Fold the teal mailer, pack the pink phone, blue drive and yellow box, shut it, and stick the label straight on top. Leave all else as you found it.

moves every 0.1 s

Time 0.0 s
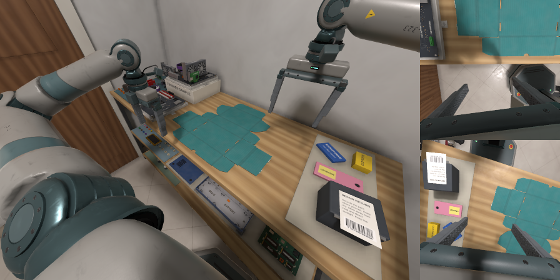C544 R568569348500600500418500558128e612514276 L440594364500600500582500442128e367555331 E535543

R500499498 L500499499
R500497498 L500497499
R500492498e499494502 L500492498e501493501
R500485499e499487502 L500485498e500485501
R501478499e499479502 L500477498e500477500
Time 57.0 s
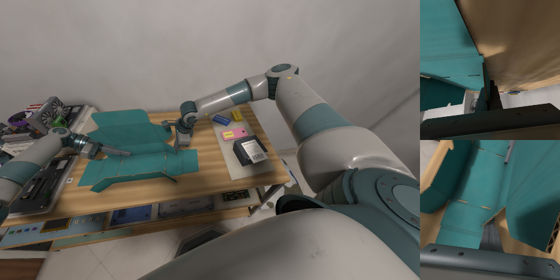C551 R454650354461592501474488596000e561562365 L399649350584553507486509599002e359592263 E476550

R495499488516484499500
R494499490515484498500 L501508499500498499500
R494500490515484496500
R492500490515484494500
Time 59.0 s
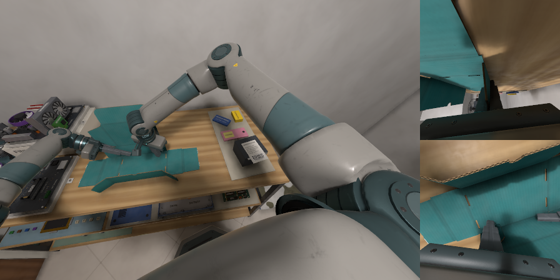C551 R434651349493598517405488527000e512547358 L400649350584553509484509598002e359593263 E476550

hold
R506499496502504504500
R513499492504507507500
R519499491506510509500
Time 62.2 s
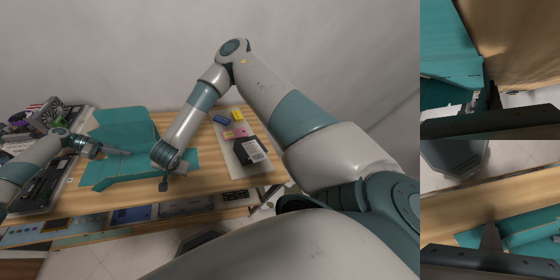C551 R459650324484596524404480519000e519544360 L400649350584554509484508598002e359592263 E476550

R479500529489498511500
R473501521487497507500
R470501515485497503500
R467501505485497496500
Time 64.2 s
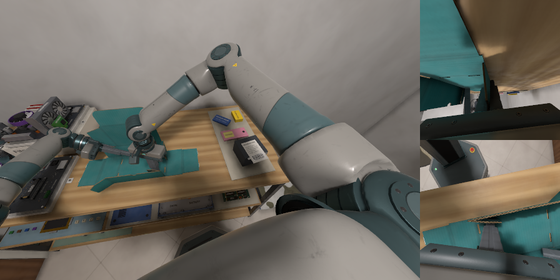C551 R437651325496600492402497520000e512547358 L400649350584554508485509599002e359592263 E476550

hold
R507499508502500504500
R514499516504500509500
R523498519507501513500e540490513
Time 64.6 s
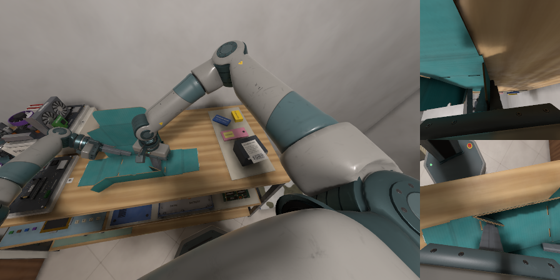C551 R440651329489599496403490520000e516546359 L400649350584554508485509598002e359592263 E476550

R527499516508501513500
R528499508510502511500
R529498503510502509500
R534495507507497502500
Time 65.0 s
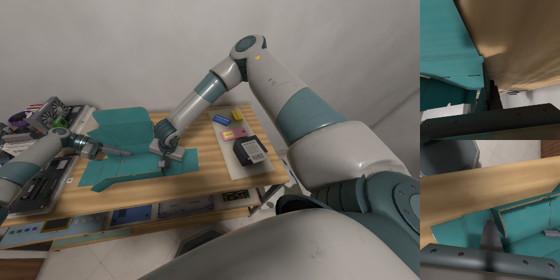C551 R451650332475597508405474519000e530543363 L400649350584554508485509598002e359592263 E476550

R542494516502491494500e528479503
R548494520499487489500e527473501
R551496519498486487500e526476500
R553498516498486487500e532490502
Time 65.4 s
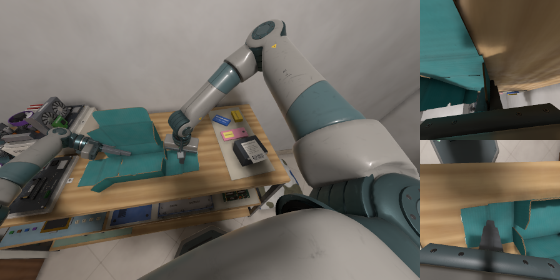C551 R468649339486599505401486504000e540536364 L399649350584554508485509598002e359592263 E476550

R554500514498486487500e533500502
R555501513497486487500e534504502
R551501511498487487500e531510502
R534500507499491491500e523511502
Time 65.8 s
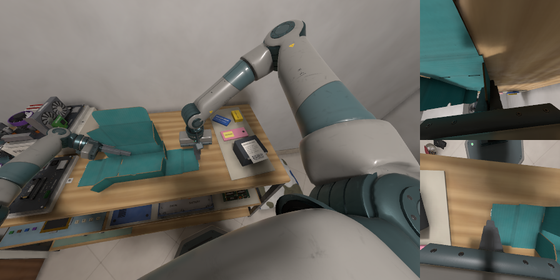C551 R487649343501600501401501487000e553536365 L399649350584554508485509598002e359592263 E476550

R516501503e510508501
R504500501
R500500500500500499500
hold
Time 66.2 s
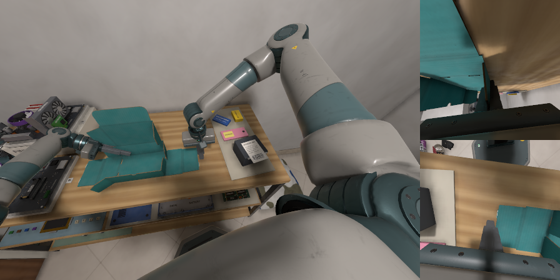C551 R489649344504600501401504485000e556537365 L399648350584554509485509598002e359592263 E476550

hold
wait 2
R499508501500499500500
R499516502
R499515501
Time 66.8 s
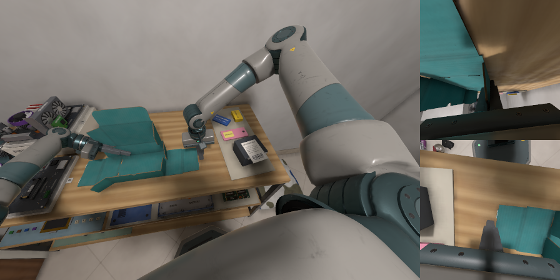C551 R489651344504600501401504484000e555539365 L399648350584554509485508598002e359592263 E476550

R500508501500499501500
R500502500
R499502500
R492502499
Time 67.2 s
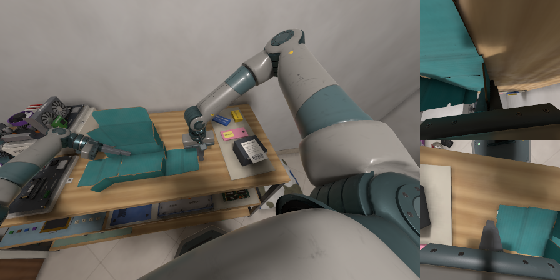C551 R489653345503600501401503484000e555541365 L399649350584554509485508598002e359592263 E476550

R486501498
R485501497500500500500
hold
hold
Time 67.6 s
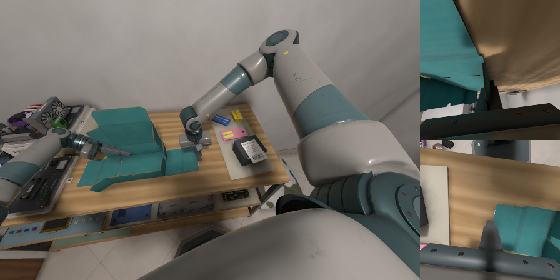C551 R486653344505600501401505484000e551541365 L399648350584554508485509598002e358592263 E476550

R494501499
R494499499
R494496499
R493491499
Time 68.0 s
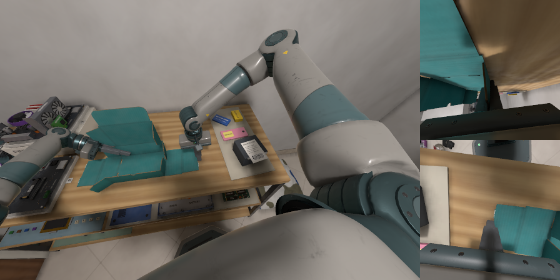C551 R486652344505600501401505484000e551541365 L399648350584554508485509598002e358592263 E476550

R492487500
R492485500
R491484499
R490484499
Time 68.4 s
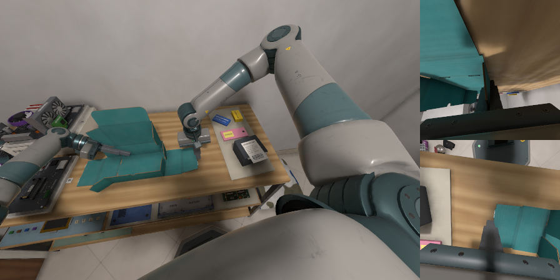C551 R485648344505600501401505484000e551538365 L399648350584554508485508598002e358592263 E476550

R489484499
R488485499
R487486499e494490498
R486488499
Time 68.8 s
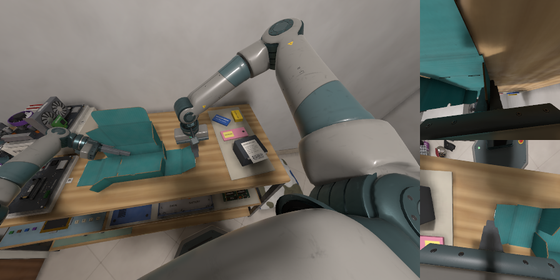C551 R483643343505600500401505484000e550534364 L398649350584554508485508598002e358592263 E476550

R486490498
R485492498
R484494498
R482496498
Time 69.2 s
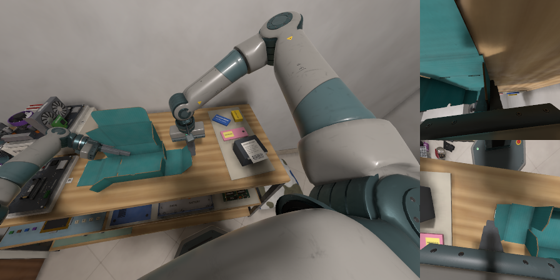C551 R479639343505600500401505484000e547531364 L398649350584554508485508598002e358592263 E476550

R482499498
R486503498
hold
R499499499
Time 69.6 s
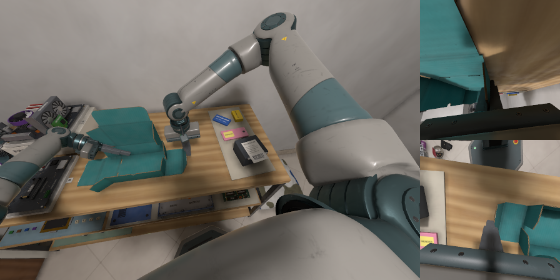C551 R475638342504600501401504484000e544532363 L399648350584554508485508598002e359592263 E476550

hold
hold
hold
hold
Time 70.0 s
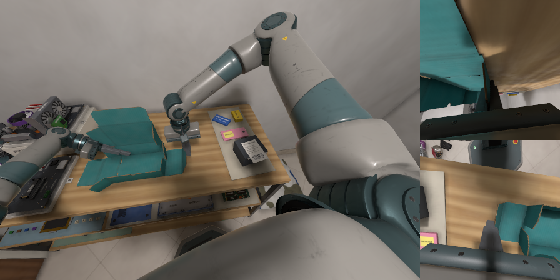C551 R475638342504600501401504484000e544532363 L399649350584554508485508598002e359592263 E476550

hold
R489493498506500505500
R478485495512501510500
R468475493515501514500
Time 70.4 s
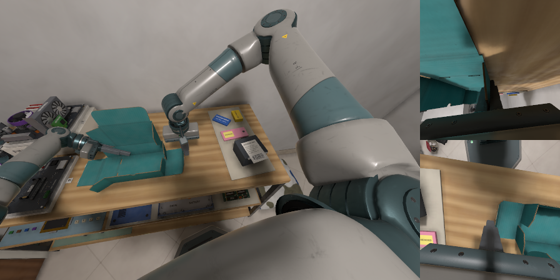C551 R471636341498600507401499484000e543529363 L399649350584554508485508599002e359592263 E476550

R464470493514501516524
R465473494512502518500
R469480495509502520539
R473490495505502521500e509515505
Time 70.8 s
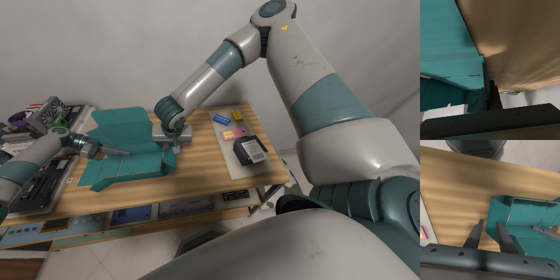C551 R459627339478595524403481485048e540526362 L399648350584554508485508599002e359592263 E476550

R475499496502501522516e516527508
R476507496500501523500
R474512496499501523500
R470515496498500519500
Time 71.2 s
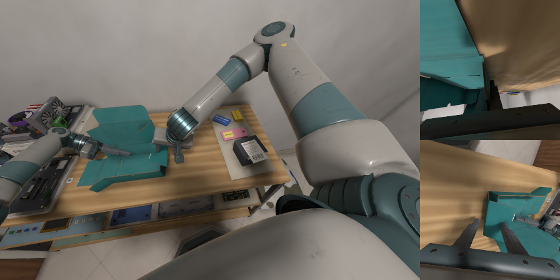C551 R450628338453584526412455487063e546539365 L399649350584554508485509599002e359592263 E476550

R468517495498500514500
R476516496500500501500
R488516497501500489500e460489495
R496515498503499480500
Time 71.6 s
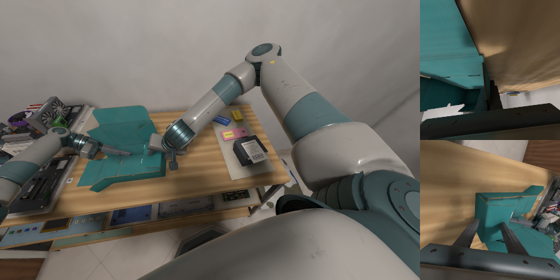C551 R441633336448582525415450487064e540547365 L399649350584554508485509599002e359592263 E476550

R501515498503499478493
R503516498504500477500
R506517497505501478489
R508517496506501478500
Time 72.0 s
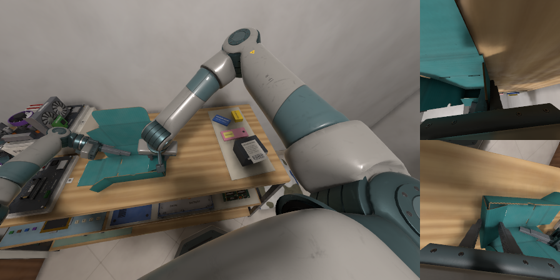C551 R441639336472591529404475485049e521538360 L399649350583555508485508599002e359592263 E476550

R511516495508501479485
R512512493513501484500
R511507492516501491500
R509504493512500496500
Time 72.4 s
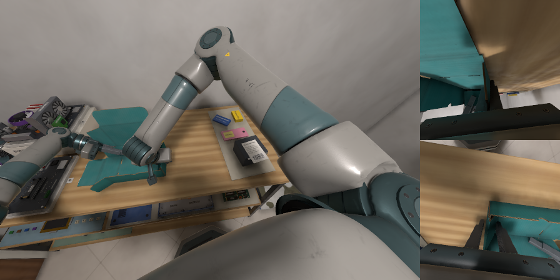C551 R444644334491590543401497485035e504537353 L399649350583554508485508599002e359592263 E476550

R506502496506500498481
hold
hold
R503500499
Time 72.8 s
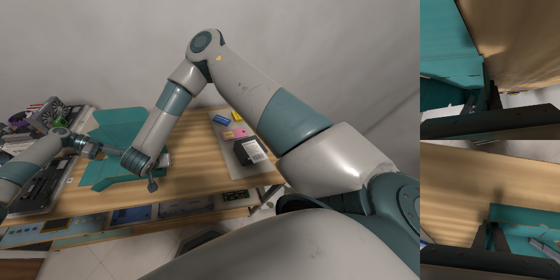C551 R445644333492587548401499485018e500538350 L400649350584554508485508599002e359592263 E476550

R503500499499500499491
hold
hold
hold
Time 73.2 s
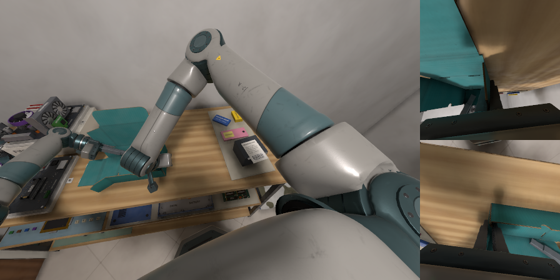C551 R446644333493587548401500485012e499538351 L400649350584554508485508599002e359592263 E476550

R501500500500500500494 L502507498500499498537
L502503498
R500500500500500500495 L502495499
L501494501
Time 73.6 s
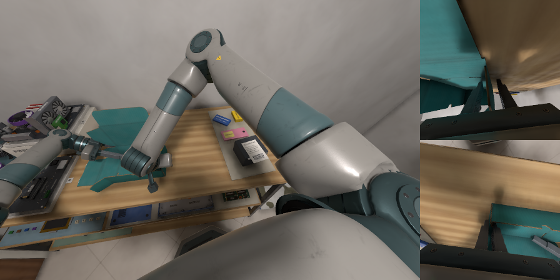C551 R446644333493587548401500485008e500538350 L400650349584553508485509598039e359593262 E476550

L499492500
L484485498500496500500
L467476496500491500500
L455470494500485500500e477483472
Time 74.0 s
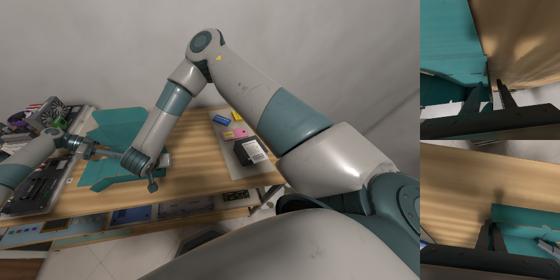C551 R446644332493587548401500485008e500537350 L394645348584553512480509598039e356591258 E476550

L453469494500481500500
R501499499 L454470494500479500500
L456470492501480500500
L461471484501487501500
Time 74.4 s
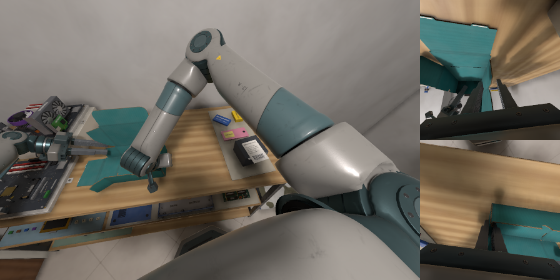C551 R446644333493588548401500485008e500537350 L377634347578553533457509590039e347584243 E476550

L469474474503495503500
L483481468505504507500
L497489466508511510500
L506495468509516511500e494490484
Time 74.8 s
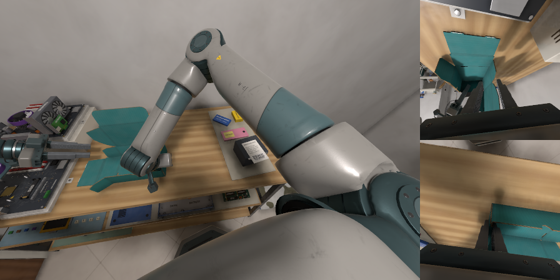C551 R446644333493588548401500485008e500537350 L369627336574556536457500590039e342579231 E476550

L510497469509518510496
L511498472508519510500
L513498476507519509475
L514497482506520508500
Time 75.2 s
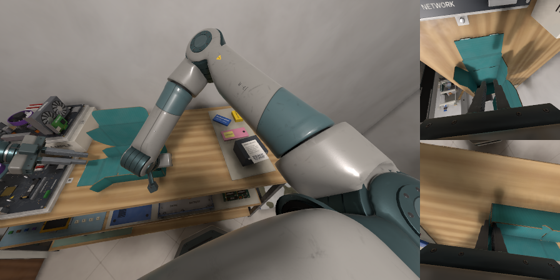C551 R446644333493588548401500485008e500537350 L373626326574563525479486597011e341576226 E476550

L516498487506521507489
L518498492506521506500
L519499495506521506500
L519498498506521505500
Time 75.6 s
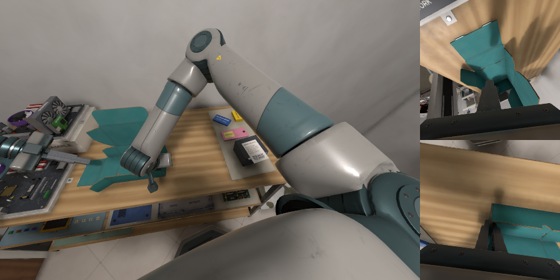C551 R446644333493587548401500485008e500537350 L378626323573567511507477597000e342576231 E476550

L519498500506521505500
L520499502506521505500
L522499503507521506500
L525499504509520506500e507498525
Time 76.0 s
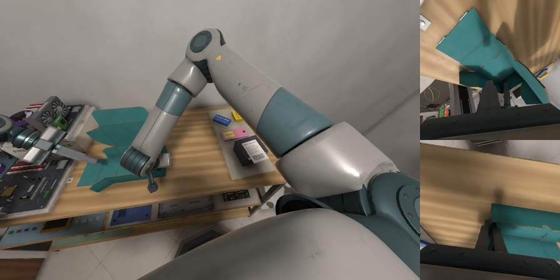C551 R446644333493587548401500485008e500537350 L385626323570572497534471590000e344576240 E476550

L527498505510519507500e506496520
L530498505511518507500
L533498506512517507500
L534499506513516507500
